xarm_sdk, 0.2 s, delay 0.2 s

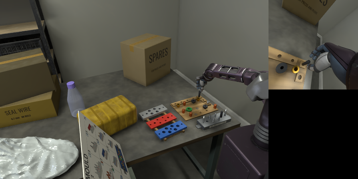R 699 -177 77, 0 0 -100, 99 -11 0, 21, tips 12 22 104, 20 56 105, 6 56 106, -9 34 55, -18 33 50. Base. Camera -256 405 741, 84 -14 -52, -20 -98 -7
arm.set_servo_cartesian([698.9, -177.4, 77.4, -179.9, 0.0, 83.4])
arm.set_gripper_position(221)
arm.move_thumb(12.4, 22.4, 104.4)
arm.move_index(20.3, 56.0, 105.4)
arm.move_middle(5.7, 56.1, 105.6)
arm.move_ring(-8.5, 33.8, 55.2)
arm.move_little(-18.1, 32.6, 50.0)
base.move(0.0, 0.0, 0.0)

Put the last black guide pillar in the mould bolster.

arm.set_servo_cartesian([698.8, -178.3, 58.4, -179.9, 0.0, 83.4])
arm.set_gripper_position(222)
arm.move_thumb(12.5, 22.3, 104.4)
arm.move_index(20.4, 55.4, 105.5)
arm.move_ring(-8.6, 33.9, 55.1)
arm.move_little(-18.1, 32.8, 49.8)
base.move(0.1, 0.0, 0.0)
